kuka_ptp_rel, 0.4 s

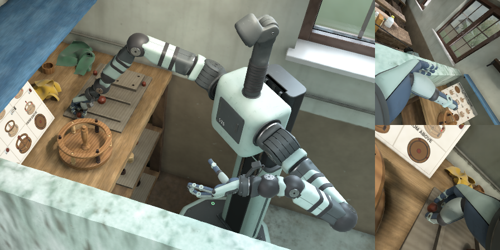R joints 118 41 -21 85 -3 12 17, 478 -578 25, 16 12 -98, 55 -84 -1, 18, tips 13 18 104, 13 61 105, 5 37 63, -8 34 56. L joints 151 103 64 141 36 1 33, 421 216 446, 34 -93 10, -92 -31 25, 81, tips 13 10 103, 18 -89 104, 3 -89 105, -11 -90 102. Torso joints 757. Base. Camera 1026 869 1553, -44 -54 -72, -83 55 9

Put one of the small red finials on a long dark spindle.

R: PTP_REL {A1 -0.14, A2 -0.08, A3 0.17, A4 -0.01, A5 0.11, A6 0.07, A7 0.10}
R: GRIP(12.6)
R: SET_thumb({thumb_x -0.1, thumb_y 5.2, thumb_z 0.0})
R: SET_index({index_x 0.1, index_y -4.1, index_z 0.0})
